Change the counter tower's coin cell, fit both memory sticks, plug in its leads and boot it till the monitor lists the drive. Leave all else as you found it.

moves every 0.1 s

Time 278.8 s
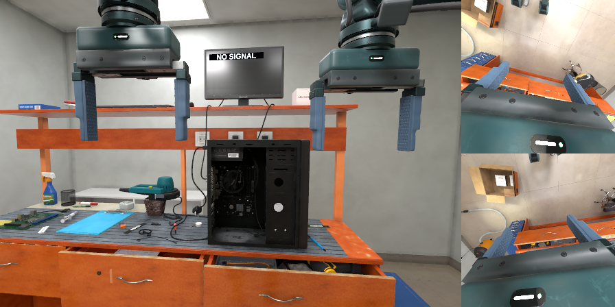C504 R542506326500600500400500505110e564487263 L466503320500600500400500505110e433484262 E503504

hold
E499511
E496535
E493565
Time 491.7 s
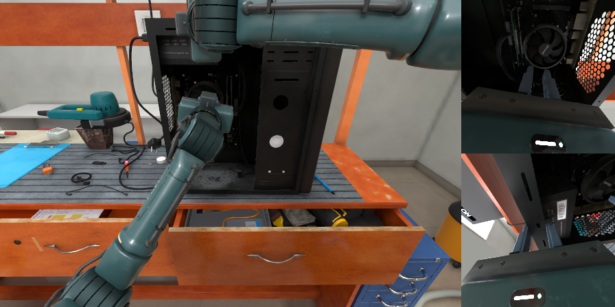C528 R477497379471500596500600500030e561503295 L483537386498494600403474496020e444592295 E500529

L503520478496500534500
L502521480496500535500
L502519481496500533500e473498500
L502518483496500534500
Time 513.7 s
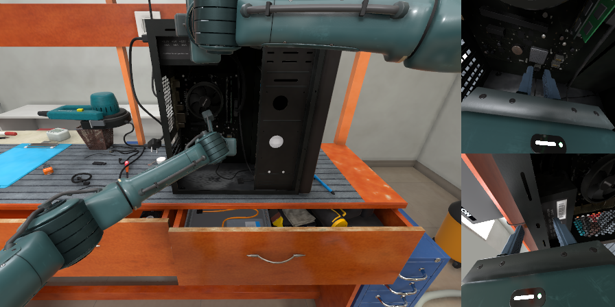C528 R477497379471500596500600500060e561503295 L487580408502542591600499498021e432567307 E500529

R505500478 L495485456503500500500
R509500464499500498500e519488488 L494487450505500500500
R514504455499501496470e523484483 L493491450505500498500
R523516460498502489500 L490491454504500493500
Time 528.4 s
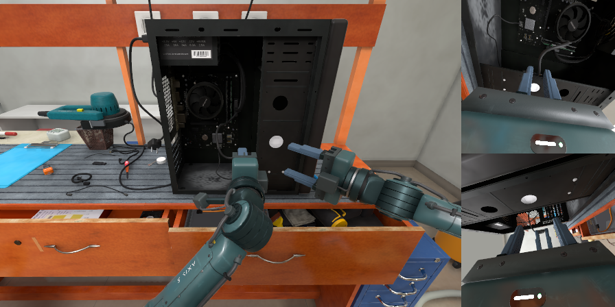C528 R531566362425499566499600501060e620562268 L503565364500500600499400500021e450609277 E500529

L500500502
hold
hold
hold
hold
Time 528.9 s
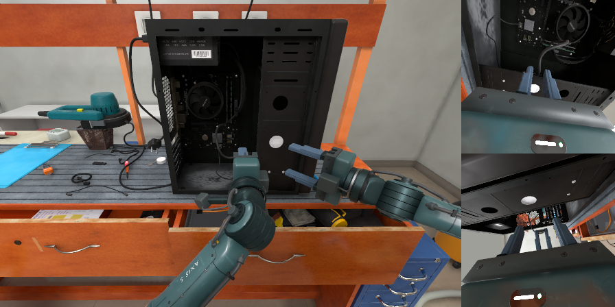C528 R531566362425499566500600501060e621562268 L503565364499499600499400499021e451609277 E500529

R513499501500506500495 L500502509500494497500
R528498502500512500500 L500503518500488494500
R540499502499516500495 L502504523501485492500
R544498503500518501500 L501504525501484492500e523477517
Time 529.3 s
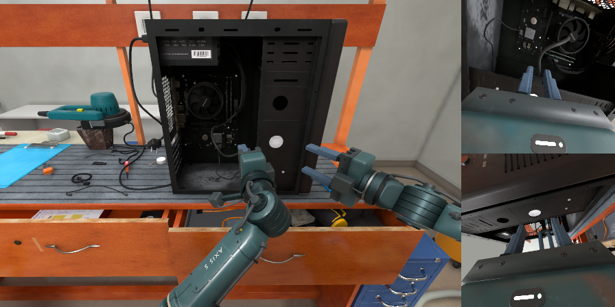C528 R544565362439499579500600501052e623567260 L504566372481499598490401497021e459605279 E500529

R541498507500518500495 L502502523500488494500e511475523
R537499513500518500500 L503501520500494497500e504478521
R530499525500519500495 L504501517500498499500e501483515
R523500535500519500500 L503500512e500488510
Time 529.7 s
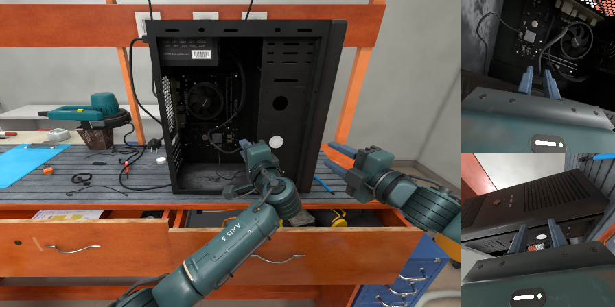C528 R559565370463500593500600500042e622575256 L505567381472500596486401496021e462596288 E500529

R515499536500515500495 L502501507e500494506
R508499531501511500500
R501500522501506500495 L500500500
R497500514
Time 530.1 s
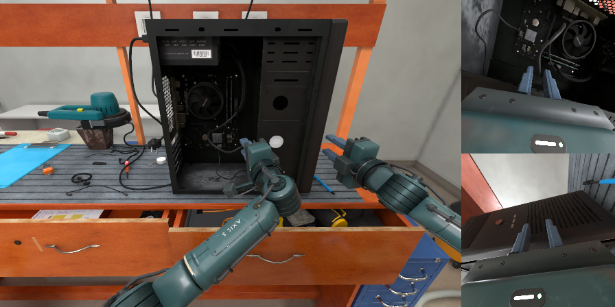C528 R562565382476499597500600501032e614582265 L506567382473500596486401496021e462594289 E500529

R497499507500500500495
hold
R499500500500500500495
hold
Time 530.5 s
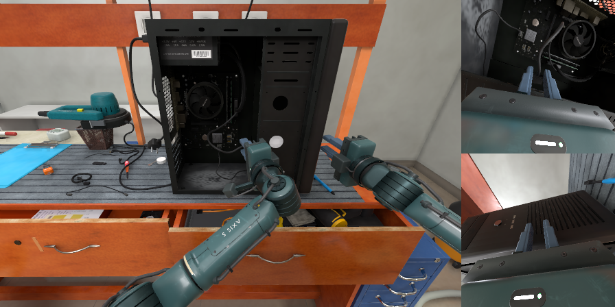C528 R561565383476499597500600501022e613582267 L505567382473500596486401496021e462594289 E500529

R500500500500500500495
hold
R500500500500500500495
hold
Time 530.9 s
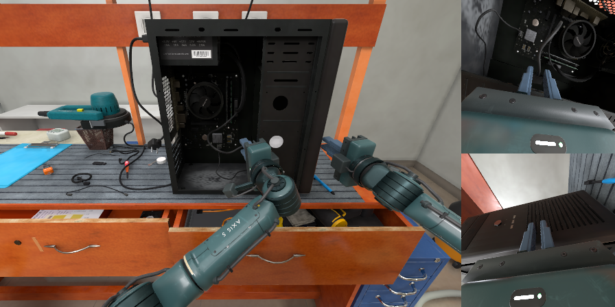C528 R561565383476499597500600501012e613582267 L505567382473500596486401496021e462594289 E500529

R499500500500500500497
R497500500
R496500500500500500497
R495500500
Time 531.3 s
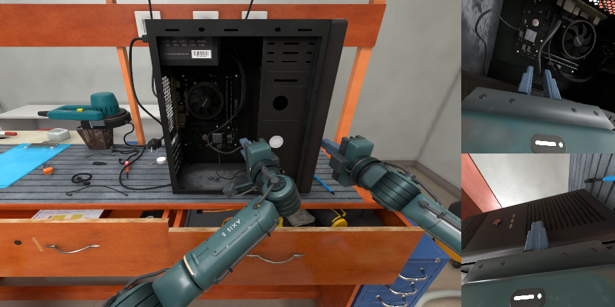C528 R560565383476499597500600501000e612583268 L505567382473500596486401496021e462594289 E500529

R495500500
R496500500
R496500499
R495500499
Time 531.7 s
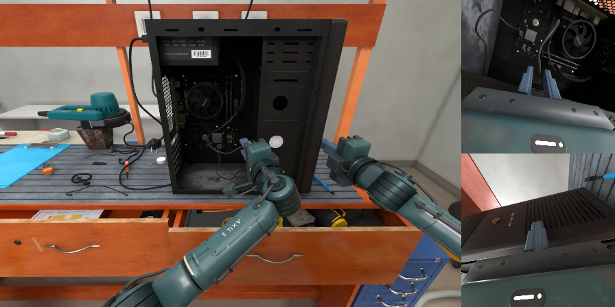C528 R558565383477499597500600501000e611583268 L505567382473500596486401496021e462594289 E500529

R500500500
hold
hold
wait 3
L501500500
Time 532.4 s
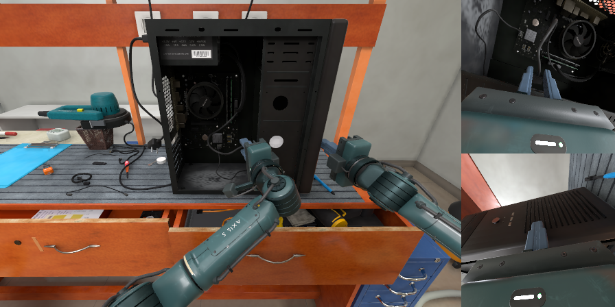C528 R559565383476499597500600501000e611583268 L506567382473500596486401496021e462594289 E500529

L502501500
L503501499
L504501499
L504501499
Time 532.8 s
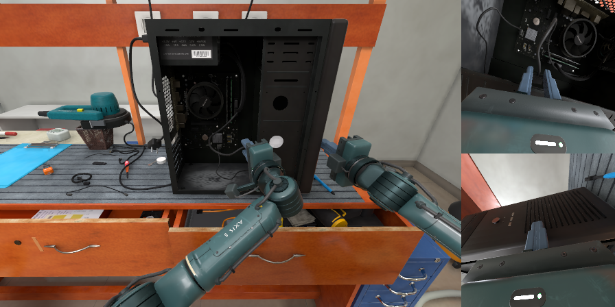C528 R559565383476499597500600501000e611583268 L507567381473500596486401496021e463594289 E500529

Le499497503
L502500500
L502500501e497495505
Le497496505
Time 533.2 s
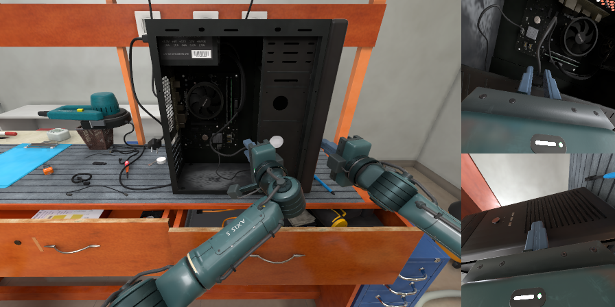C528 R559565383476499597500600501000e611583268 L508567381473500596486401496021e463592290 E500529

L501500500
L502500500
L503500500
L502500500
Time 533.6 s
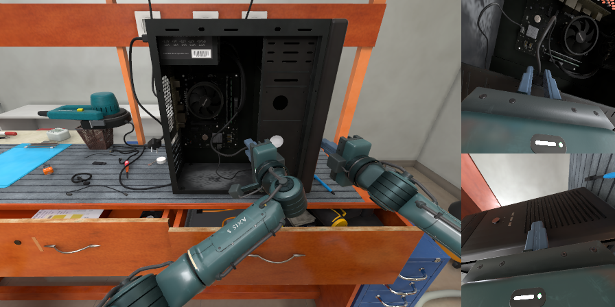C528 R559564383476499597500600501000e612583268 L509567381473500596486401496021e463591291 E500529

L502500500
L503500500
R500500500 L500500500500500500500
hold
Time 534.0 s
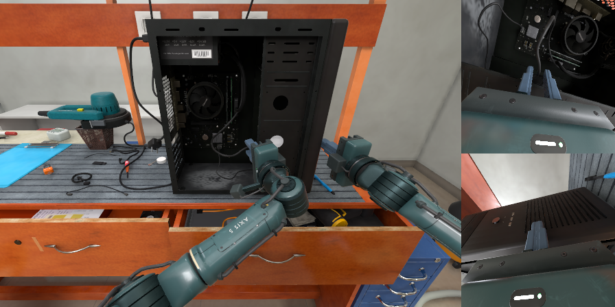C528 R559564383476499597500600501000e612583268 L509567381472500596486401496021e464591291 E500529

hold
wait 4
L502501499500501500500
L503501499
L504501498
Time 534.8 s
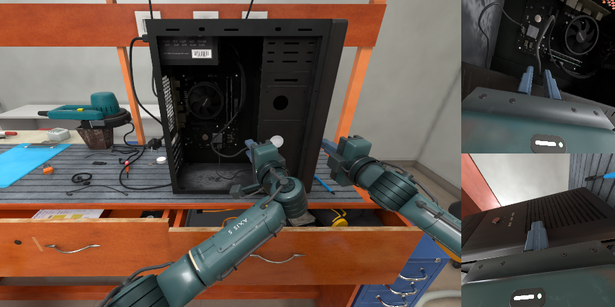C528 R559564383476499597500600501000e612583268 L509567381473500596486401496021e463591291 E500529

L504502497500501500500
L503502497
L502503497
L502504496
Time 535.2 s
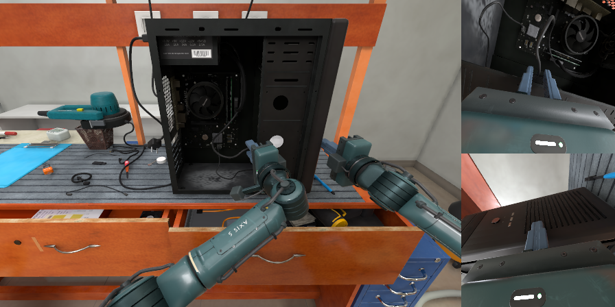C528 R559565383476499597500600501000e612583268 L509567381473499596486401495021e463592290 E500529

L503504495499501501500
R499500500 L503503496499505503500
L504502498498509506500
L505502499498508506500
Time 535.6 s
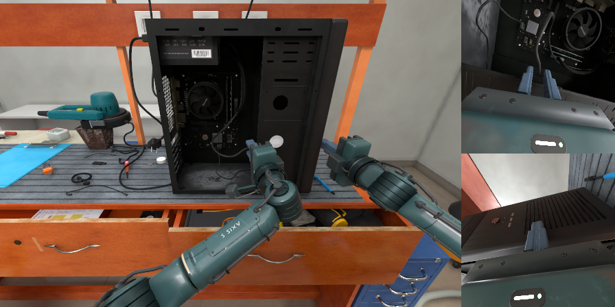C528 R559565383476499597500600501000e612583268 L510567381480498598491400496021e460593291 E500529

R498499499 L505502499499507504500
L505502498499506504500
R497500500 L505502498499505503500
L505502498500504502500
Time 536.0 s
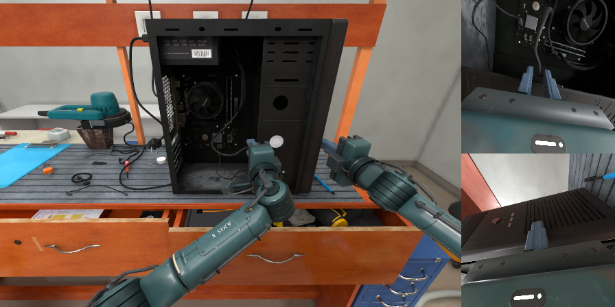C528 R559565383477499597500600501000e611583268 L510567381487497599495400497021e456594291 E500529

hold
hold
L505502498499501500500
R495500500 L506502498
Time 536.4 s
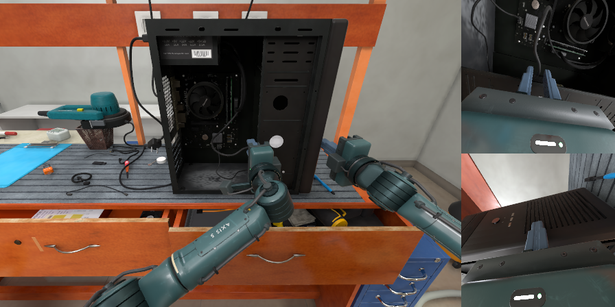C528 R559565383477499597500600501000e611583269 L510567381488497599496400497021e456594291 E500529

L507501499
R494500499 L508501499
R493500499
hold
hold
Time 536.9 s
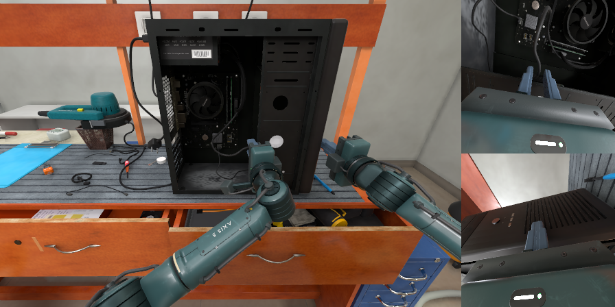C528 R559565384478499598500600501000e611584269 L510567382487498599496400497021e456594291 E500529

R492500500 L509501499
R491500500 L511500499
R490500499
hold
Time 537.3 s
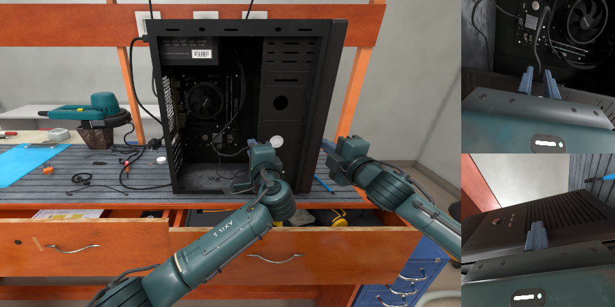C528 R559564384479499598500600501000e611584269 L511567382486498599496400497021e457594292 E500529

hold
hold
R489500499500496501500 L513499498501504500500
R487500499 L515499497501506499500
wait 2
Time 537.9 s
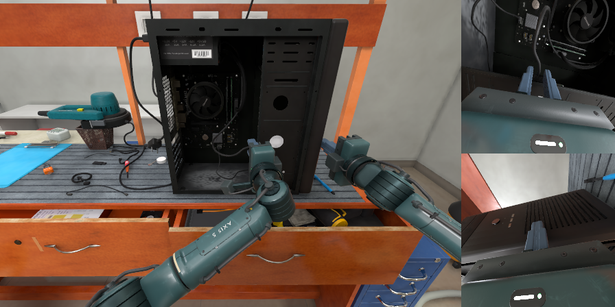C528 R559564384479500598500600500000e611584269 L511567382487498599496400497021e457594291 E500529

hold
R485501499 L517499497500506500500
R484501499 L518498497
R484500498 L519498497501506499500
hold
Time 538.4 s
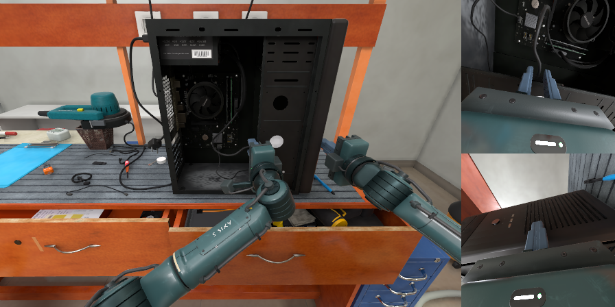C528 R559564384480500598500600500000e610585270 L511567382488498599497400497022e457594292 E500529

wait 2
R482500498 L520499496501507498500
R481500498 L522498496501508498500
R481500498
L522498495
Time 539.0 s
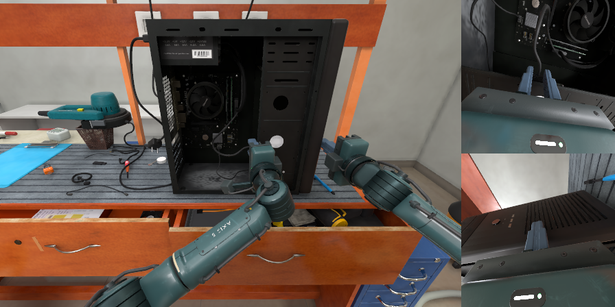C528 R559564384481500598500600500000e610585270 L511567382488497599496400497022e456594291 E500529

hold
hold
R479500497 L524498495500508498500
R478500498 L525498495
hold
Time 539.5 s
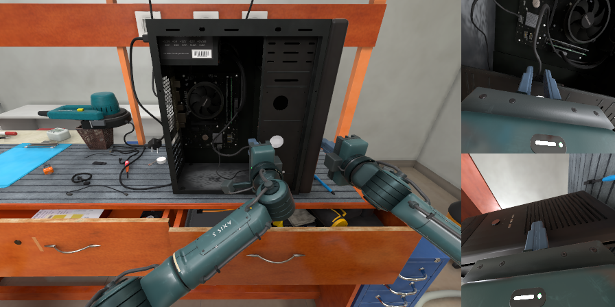C528 R559565384482500598500600500000e610585270 L511567382488498599495400497022e457594291 E500529

R478500497
hold
hold
R483500497 L519498495501506499500
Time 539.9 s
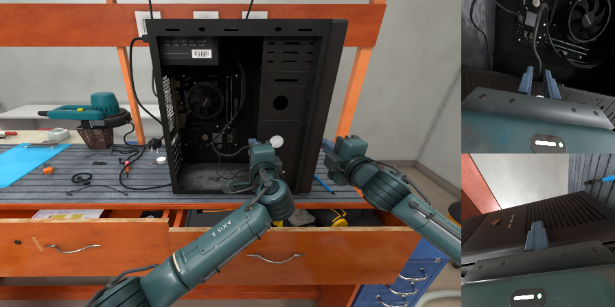C528 R559565384482500598500600500000e609585270 L511567382489498599496400497022e457594291 E500529

R489500497 L514499496500504499500
R494500498 L509500497500502500500
R499500498 L504501498500500500510
R500499499 L503501499
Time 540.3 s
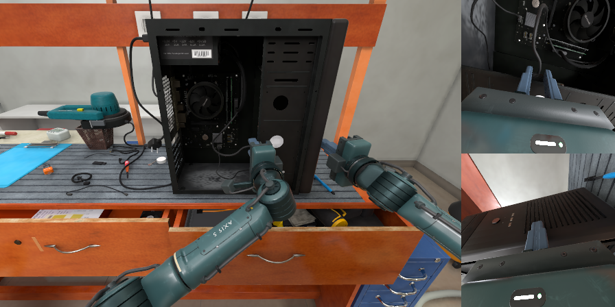C528 R559565383477499597499600501000e611584269 L511566382487498599496400497028e457594291 E500529

hold
hold
hold
hold
R506502486499500500500 L502502493
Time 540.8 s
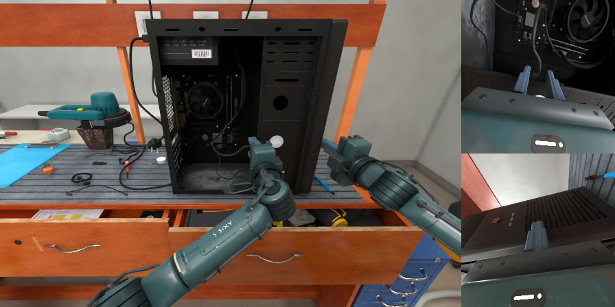C528 R559564383476499597499600501000e612583268 L511567382488498599496400497031e457594291 E500529

R511503472496500499540 L501502484
R507505463487501497500 L498499471500502500500
R498508460477503495500 L491498464501504500500
R492512461473503494500 L475496467502512499500e454520488
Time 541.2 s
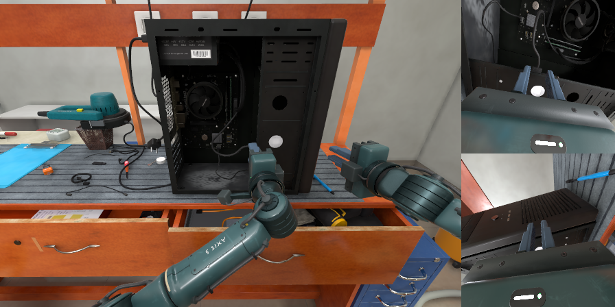C528 R561567369478518596503598482018e621573261 L510567371491497600496400497032e452600287 E500529

R488514464472503494527 L461492472503520499500e428517488
R477519473470504495500 L456489474504523499500e417509485
R466523483469504496500 L458488475504523499500
R458526490469505496500 L458488476504523499500
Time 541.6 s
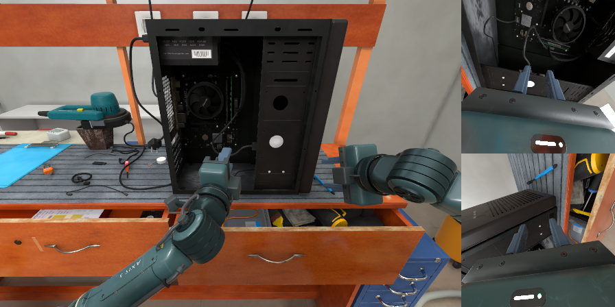C528 R551575357486559580507581442045e617568271 L493563359523492597493400494032e419604281 E500529

R454527493469506496500 L457488475504523499500
R452526493469506497500 L457488474504523498500
R452525492470506497500 L456488473504524498500
R453524492471506497500e444491538 L455487472504524499500
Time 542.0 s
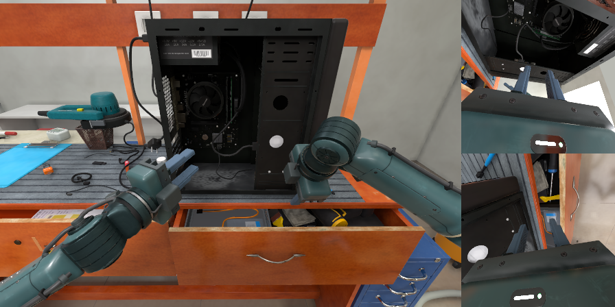C528 R531586353495589546504546411045e594569294 L474558347555486583488401491032e383590265 E500529

R453525492472505497500e450481531 L453487471504525499500
R454526493477503498500e454484523 L455488471504525499500
R454529495483502499500e454498515 L457489472504523499500
R456530497487501500500e454506510 L462490476503520499500
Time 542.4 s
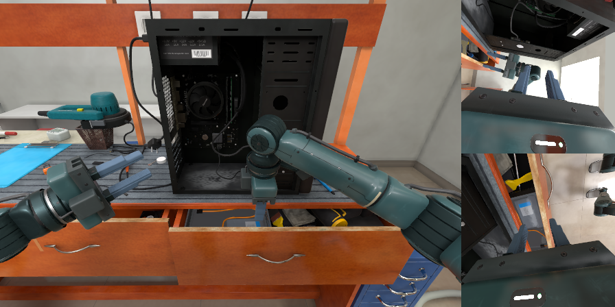C528 R510598350500599512500512401045e572564305 L455553334580481557484402490032e366569243 E500529

R462529498489500501500 L469492481503516499500
R476529499493500501500 L482495490502509499500
R490529499
R498527500 L499500501
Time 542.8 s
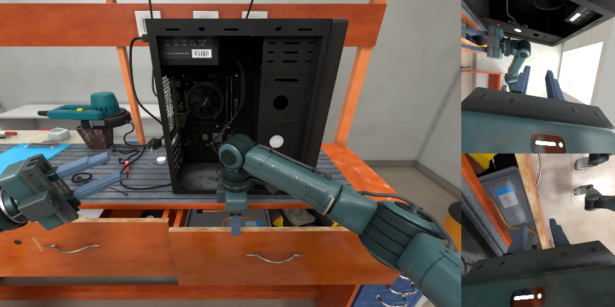C528 R499611349499600500500500400045e560568306 L447550329588479543482402491032e363562239 E500529

R500521501
R500512500500499500500
hold
hold
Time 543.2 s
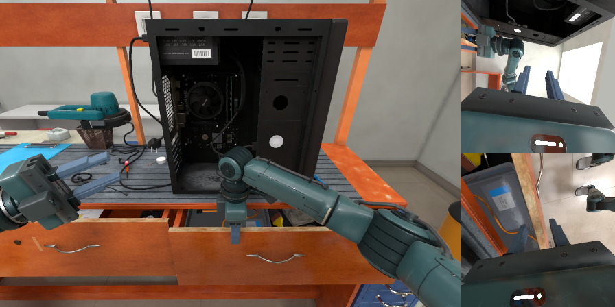C528 R499617350499600501501501400045e560571305 L446551329588479544482402491032e363562239 E500529

hold
hold
R500500500500501500497
hold
R500500500500500500497
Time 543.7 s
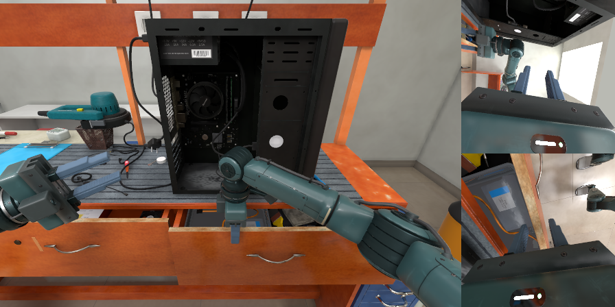C528 R499616350499600501500501400040e560571305 L446551329588479544482402491032e363562239 E500529

hold
R500500500500500500497
hold
R500500500500500500497
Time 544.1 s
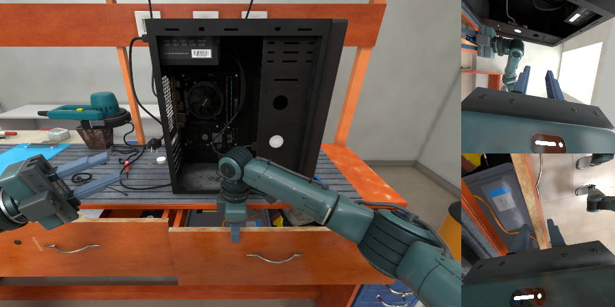C528 R499616350499600501500501400034e560571305 L446551329588479544482402491032e363562239 E500529

hold
R500500500500500500497
hold
R500500500500500500497
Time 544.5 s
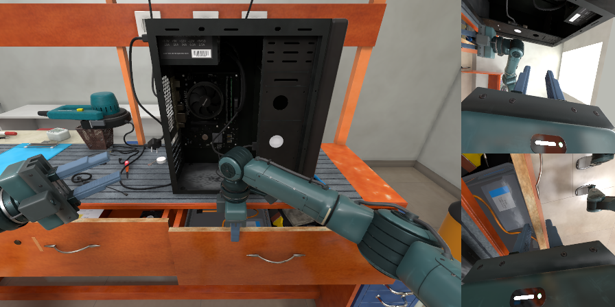C528 R499616350499600501500501400028e560571305 L446551329588479544482402491032e363562239 E500529

hold
R500500500500500500497
hold
R500500500500500500497
